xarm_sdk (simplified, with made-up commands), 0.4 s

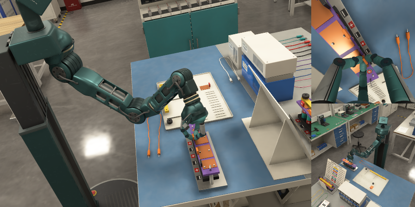R 473 -330 109, -9 4 -100, -29 96 6, 4, tips 0 -9 150, 12 7 153, -7 4 150. Base. Camera 202 -1139 880, 15 81 -57, 94 -29 -18
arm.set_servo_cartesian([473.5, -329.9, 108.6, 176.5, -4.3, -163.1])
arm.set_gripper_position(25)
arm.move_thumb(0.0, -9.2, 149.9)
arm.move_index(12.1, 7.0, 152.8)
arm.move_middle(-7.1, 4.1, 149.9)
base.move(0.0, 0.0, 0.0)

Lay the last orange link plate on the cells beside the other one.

arm.set_servo_cartesian([472.8, -330.4, 108.5, 176.4, -4.3, -163.0])
arm.set_gripper_position(139)
arm.move_thumb(0.0, -20.1, 152.2)
arm.move_index(17.7, 10.5, 152.1)
arm.move_middle(-17.7, 9.8, 152.7)
